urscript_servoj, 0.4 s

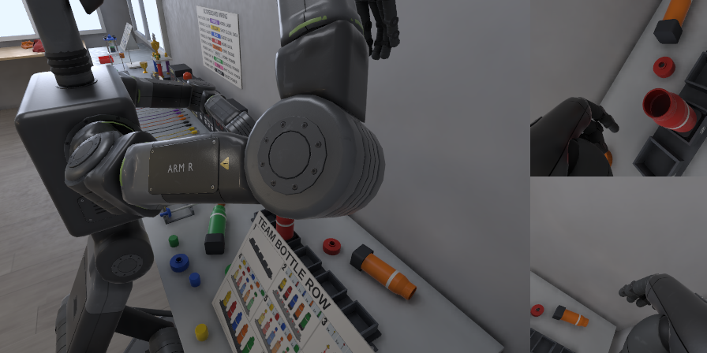R joints 120 56 -59 102 -88 115 -135, 367 -293 631, 0 0 -100, 100 0 0, 96, tips 15 -12 123, 21 106 124, 4 106 125, -13 107 122, -28 104 102. L joints 72 21 -89 111 42 -87 68, 405 2 185, -8 18 -98, -93 33 14, 44, tips 15 -6 125, 14 -87 126, 6 -43 73, -10 -41 63, -21 -39 56. Torso joints 390. Base. Camera 33 -664 732, 39 73 -56, 88 -48 -1
servoj([2.1018, 0.9833, -1.0365, 1.7867, -1.5384, 2.0093, -2.3476]) # right
rq_move(0) # right
set_thumb([0.015, -0.012, 0.123]) # right
set_index([0.021, 0.106, 0.124]) # right
set_middle([0.004, 0.106, 0.125]) # right
set_ring([-0.013, 0.107, 0.122]) # right
set_little([-0.028, 0.104, 0.102]) # right
servoj([1.2603, 0.3629, -1.5611, 1.9412, 0.7389, -1.5241, 1.1871]) # left
rq_move(137) # left
set_thumb([0.015, -0.006, 0.125]) # left
set_index([0.014, -0.087, 0.126]) # left
set_middle([0.006, -0.043, 0.073]) # left
set_ring([-0.010, -0.041, 0.063]) # left
set_little([-0.021, -0.039, 0.056]) # left
set_torso([0.390])
set_base([0.000, 0.000, 0.0000])

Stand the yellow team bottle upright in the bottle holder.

servoj([2.0996, 0.9875, -1.0362, 1.7877, -1.5389, 2.0077, -2.3509]) # right
servoj([1.2862, 0.6981, -1.6156, 2.0399, 0.9445, -1.3360, 0.7110]) # left
set_thumb([0.015, -0.005, 0.125]) # left
set_middle([0.006, -0.044, 0.073]) # left
set_ring([-0.010, -0.041, 0.065]) # left
set_little([-0.022, -0.039, 0.060]) # left
set_base([0.000, 0.000, -0.0001])
